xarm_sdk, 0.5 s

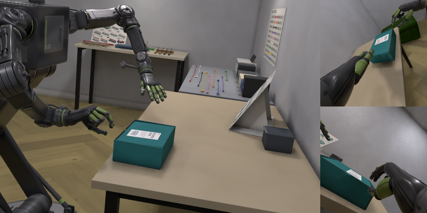R 409 -191 861, 84 10 -54, 54 4 84, 22, tips 15 28 124, 23 65 126, 7 66 126, -10 41 66, -21 39 59. L 466 165 877, 12 -17 -98, -54 82 -21, 28, tips 56 -104 74, 27 -143 97, 4 -150 107, -18 -145 98, -40 -123 85. Base. Camera 794 -1383 1293, -16 95 -26, 97 20 11
right.set_servo_cartesian([408.7, -191.3, 861.3, 122.7, -1.2, 95.8])
right.set_gripper_position(198)
right.move_thumb(15.1, 28.1, 124.1)
right.move_index(23.5, 65.3, 125.5)
right.move_middle(6.5, 65.5, 125.6)
right.move_ring(-10.1, 40.6, 66.2)
right.move_little(-21.0, 38.9, 59.3)
left.set_servo_cartesian([466.1, 165.0, 877.5, -168.1, 0.2, -146.7])
left.set_gripper_position(244)
left.move_thumb(55.9, -103.9, 74.4)
left.move_index(26.9, -143.2, 97.0)
left.move_middle(4.1, -149.8, 106.6)
left.move_ring(-18.1, -144.8, 97.7)
left.move_little(-40.2, -122.6, 85.0)
base.move(0.0, 0.0, 0.0)

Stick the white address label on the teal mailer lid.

finish()
